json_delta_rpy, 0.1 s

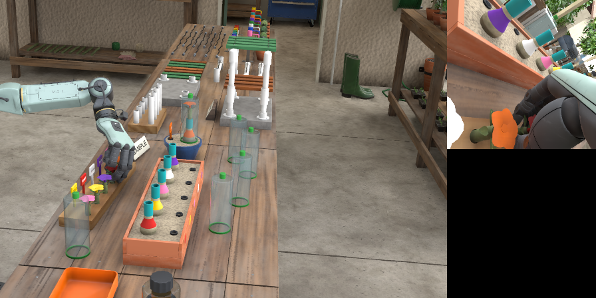R 576 71 51, -10 -36 -93, 87 -49 10, 10, tips 19 39 149, 31 71 150, 8 66 151, -13 49 79. Base. Camera 1270 -1466 817, -22 90 -37, 97 25 5

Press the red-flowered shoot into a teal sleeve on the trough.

{"arm": {"position": {"x": 0.1, "y": -0.1, "z": 0.7}, "grip": 0.04, "thumb": {"thumb_x": 0.6, "thumb_y": 4.4, "thumb_z": -1.2}, "middle": {"middle_x": 0.1, "middle_y": -1.9, "middle_z": -0.5}}}
